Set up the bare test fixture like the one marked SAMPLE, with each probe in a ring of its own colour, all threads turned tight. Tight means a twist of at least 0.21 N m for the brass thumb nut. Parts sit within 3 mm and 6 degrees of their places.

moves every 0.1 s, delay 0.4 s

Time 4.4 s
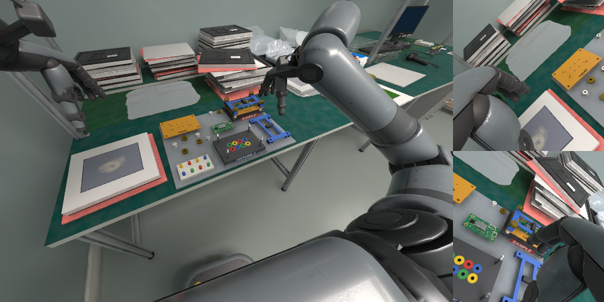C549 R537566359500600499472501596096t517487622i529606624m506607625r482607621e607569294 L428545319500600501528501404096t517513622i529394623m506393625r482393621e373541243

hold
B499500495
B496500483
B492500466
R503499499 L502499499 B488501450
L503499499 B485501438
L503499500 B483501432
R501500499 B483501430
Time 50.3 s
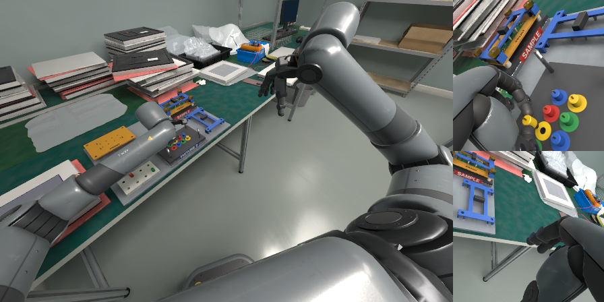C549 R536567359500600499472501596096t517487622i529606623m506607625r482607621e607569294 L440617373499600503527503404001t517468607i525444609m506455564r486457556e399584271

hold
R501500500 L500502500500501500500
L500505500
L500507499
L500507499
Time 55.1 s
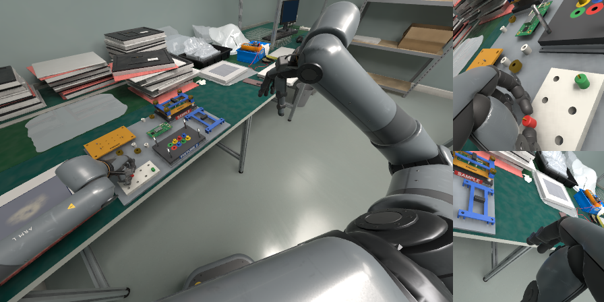C549 R536567359500600499472501596096t517487622i529606623m506607625r482607621e607569295 L407625330499600503527504404006t517471608i525439609m506456575r487460567e376579222

Li500505500
Lt500498500i500501499
Lt501495498i500503497m500500498r500500498
Lt501493498i500505496m500500497r500500497
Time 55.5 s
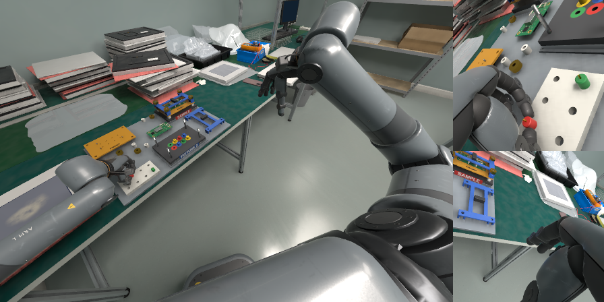C549 R536567359500600499472501596096t517487622i529606623m506607625r482607621e607569294 L407625330499600503527504404005t517472607i525445609m506456575r487460567e376579222

L500498499t501496498i500504497m500500497
L500488500t500498499m500500497r500500497
L502476503500499500500m500500497r500500497e496490506
L513470513500495500500m500500497e500498524
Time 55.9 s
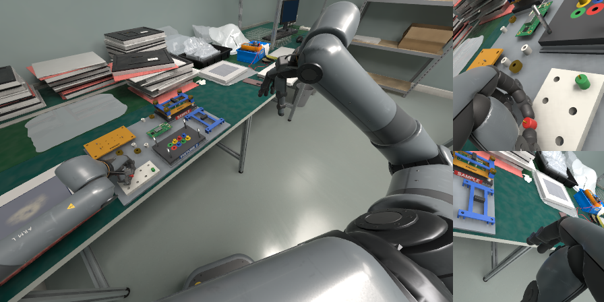C549 R536567359500600499472501596096t517487622i529606623m506607625r482607621e607569294 L407625330499600503527504404003t518470607i525445609m506456573r487460566e376579221

L524469525500490500500t500501500i500502499m500500497r500500497e507510544
R501501501 L532473533500487500500m500500497r500499498e515516558
L535477536500486500500i500503499m500499498e522514564
L537482537500485500500t501498499i500503498r500499499e527510564
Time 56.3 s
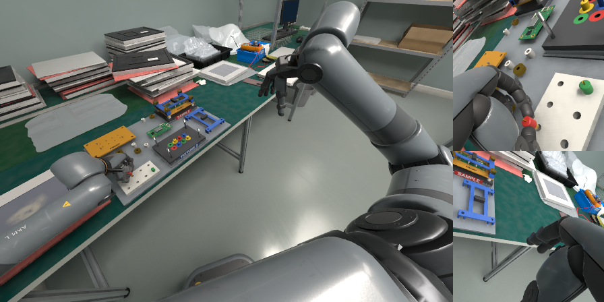C549 R536566359500600499472501596096t517487622i529606623m506607625r482607621e607569295 L408619331499600503528504404002t517469607i525445609m506456570r487460562e375577226

L537486537500485501500i500504498m500499498r500499498e533505562
L537494537500485501500t501497499e537502557
L536503535500485500500t500497499i499505497m500500498r500499498
L528518527500488500500
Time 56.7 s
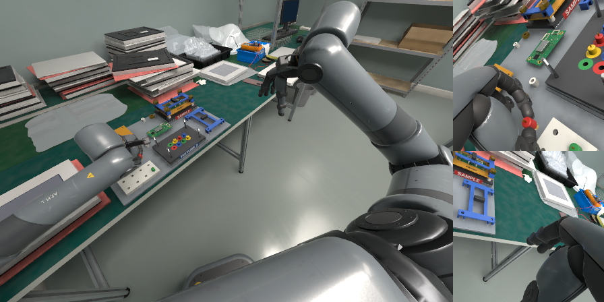C549 R537567359500600499472501596096t517487622i529606623m506607625r482607621e607569294 L422608344499600503547503412004t517471607i525446609m506456566r487459559e384583251

R499499500 L518529518501492501500t500495499i499508497
L508529508
L502523502
L500513499t502495498i500506496
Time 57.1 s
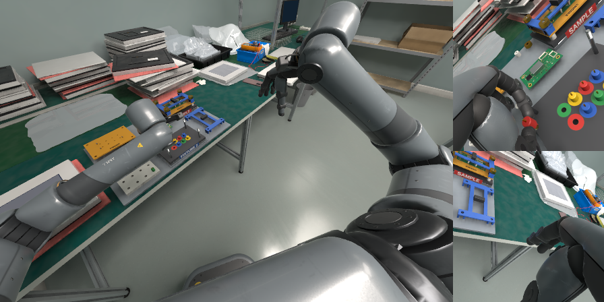C549 R537567359500600499472501596096t517487622i529606623m506607625r482607621e607569294 L437607359498600502565503424003t517470607i525446609m506455564r486457557e400584272

Lt502497499i500504497
Lt502498499i500503498m500500501r500501501
L500500500m500500502r500501502
Lm500500503
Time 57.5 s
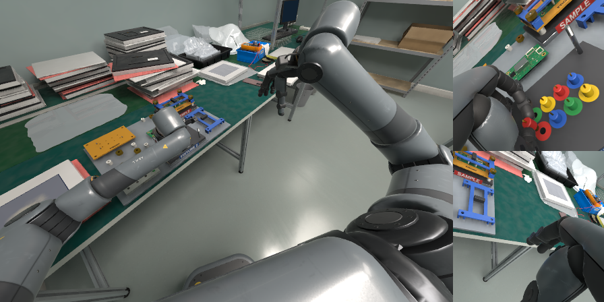C549 R536566359500600499472501596096t517487622i529606623m506607625r482607621e607569295 L441618363497600502569504427002t516470608i524447609m506455564r486457557e404587273

R501500500 L500501501r500500502
L500502502
L500504501
L500506500
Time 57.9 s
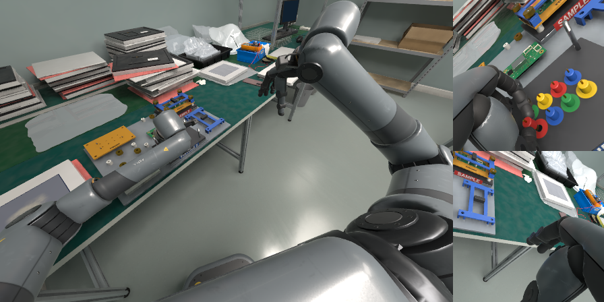C549 R536566359500600499472501596096t517487622i529606623m506607625r482607621e607569295 L441618363497600503569504427003t517470608i525446609m506455565r487458558e404587272

L500508500
L500508500
hold
hold
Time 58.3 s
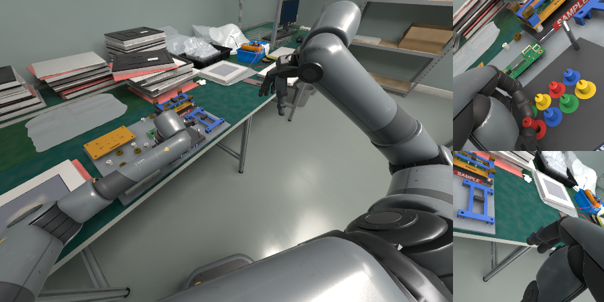C549 R537566359500600499472501596096t517487622i529606623m506607625r482607621e607569294 L441620363497600503569504427003t517470608i525446609m506455567r487458560e404588272

hold
Lt500498499i500503498
Lt500499500i500501500
Lt500501500i500499500
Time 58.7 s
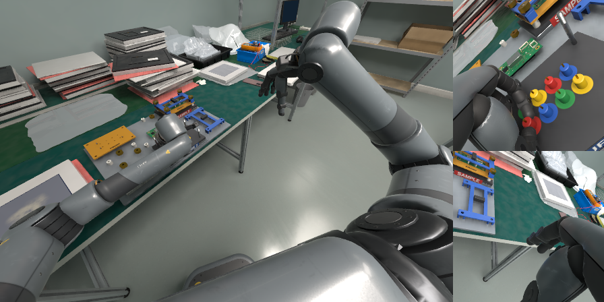C549 R537566359500600499472501596096t517487622i529606623m506607625r482607621e607569295 L441622363497600503569504427003t517470607i525446610m506455567r487458560e404589272

Lt500502500i500499500
R499500500 L499501500t500502500i500498500
Lt500503500i500498500
Lt501506501i501492500m500500501r500500501
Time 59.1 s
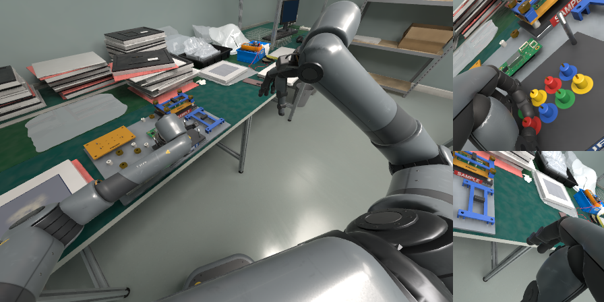C549 R537566359500600499472501596096t517487622i529606623m506607625r482607621e607569295 L441622363497600503569504427003t517470608i525445610m506455567r487458560e404589272

Lt500508500i501487499m500501504r500501504
Lt500507500m500500505r500501505
Li500496499m500500505r500501505
Li500501500m500500504
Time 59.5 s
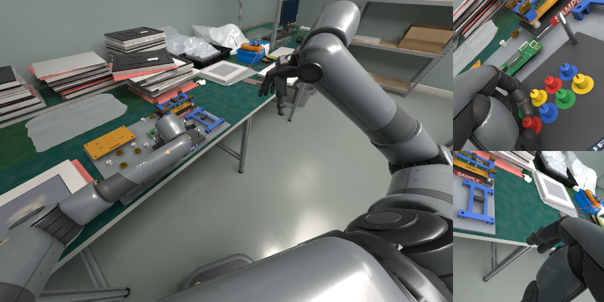C549 R536566359500600499472501596096t517487622i529606623m506607625r482607621e607569295 L440622363497600503569504427009t517474607i525442610m506455567r487458560e404589272

L500500499
Lt501500500r500500501
Lt500499500m500500501
hold
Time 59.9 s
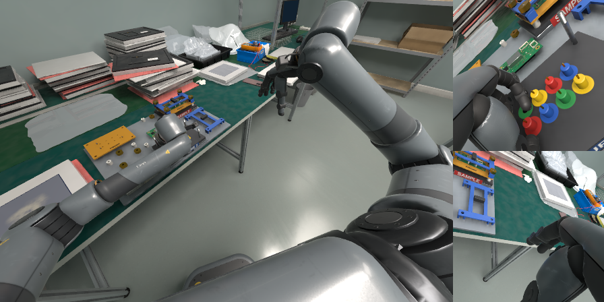C549 R536566359500600499472501596096t517487622i529606623m506607625r482607621e607569295 L440622363497600503569504427019t517480607i526433609m506456573r487459565e404589272

Lt500498500
hold
Lt500499501
Lt500499501
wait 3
L500499500
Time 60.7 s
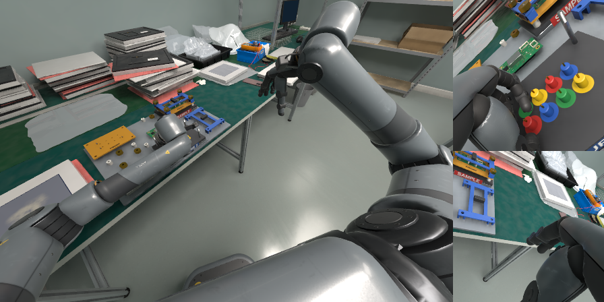C549 R536566359500600499472501596096t517487622i529606623m506607625r482607621e607569295 L440622363497600503569504427016t518477608i526434609m506456575r487459566e404589272

L500488500e498493503
L499475499e495489504
L495463492500504499500t500499499
L491460483500509499500t500497499
L483475470500515500500
L477498458499520500500t500497500
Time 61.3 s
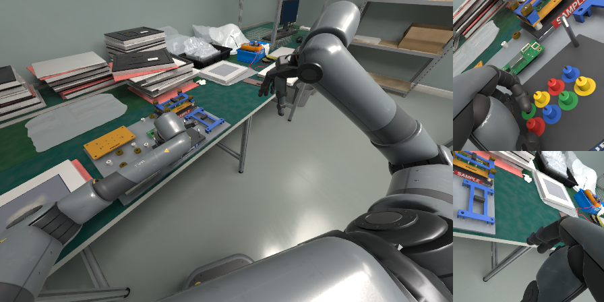C549 R537567359500600499472501596096t517487622i529606623m506607625r482607621e607569294 L440617363497600503569504427016t518477608i526434609m506456575r487459566e403586273

L476516455499522500500
L478526458500521500500e467497438
L484531467500517499500e476495446
R501500500 L489531477500512499500
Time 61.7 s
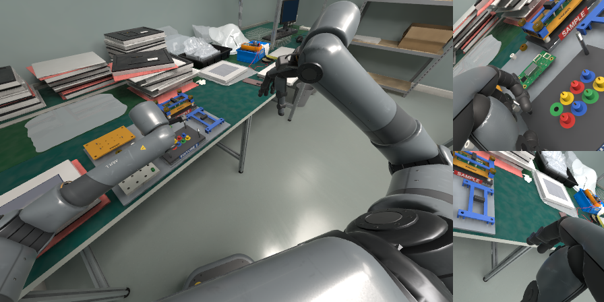C549 R536567359500600499472501596096t517487622i529606623m506607625r482607621e607569295 L434607351498600503552504415013t518474607i526434609m506456575r487459566e390584261

L494527488499506500500
L498522495499502500500
L500513499
L500505500
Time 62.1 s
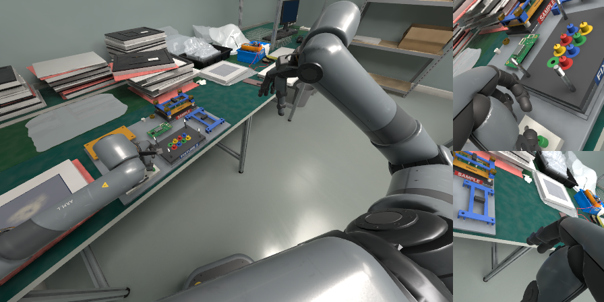C549 R537566359500600499472501596096t517487622i529606623m506607625r482607621e607569295 L427619337499600504528504404012t518473607i526434609m506456575r487459566e380583239

hold
hold
Lt500499500i500502500
Lt500496500i500505500
